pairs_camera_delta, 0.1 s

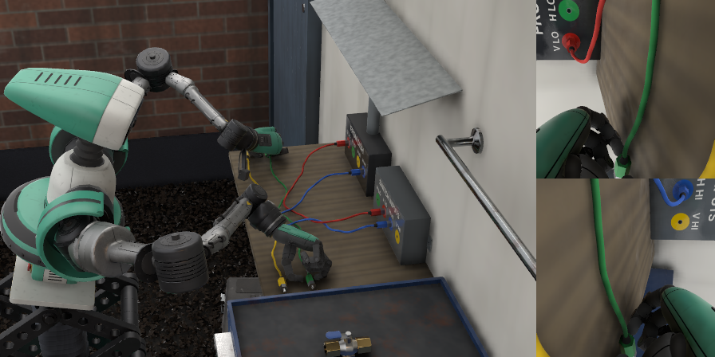R 91 228 1732, 15 95 -26, 98 -12 13, 11, tips 17 28 106, 17 66 108, 6 43 74, -10 40 66, -22 39 60. L -4 -66 2216, -9 21 97, -99 11 -12, 11, tips 16 -29 106, 18 -66 107, 6 -44 74, -10 -40 66, -22 -39 60. Base. Camera 2020, -1 -85 -52

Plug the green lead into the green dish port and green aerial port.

R: position x=+0 y=+1 z=+1 rotation rx=+0.0 ry=+0.0 rz=+0.1 grip=+1 thumb thumb_x=+1 thumb_y=+0 thumb_z=+1 index index_x=+0 index_y=+0 index_z=+0 middle middle_x=+0 middle_y=+0 middle_z=+0 ring ring_x=+0 ring_y=+0 ring_z=+0 little little_x=+0 little_y=+0 little_z=+0 | L: position x=+0 y=+1 z=+1 rotation rx=-0.1 ry=+0.0 rz=+0.1 grip=+1 thumb thumb_x=+2 thumb_y=+1 thumb_z=+0 index index_x=+0 index_y=+0 index_z=+0 middle middle_x=+0 middle_y=+0 middle_z=+0 ring ring_x=+0 ring_y=+0 ring_z=+0 little little_x=+0 little_y=+0 little_z=+0 | base forward=+0 left=+0 turn_left=+0.0
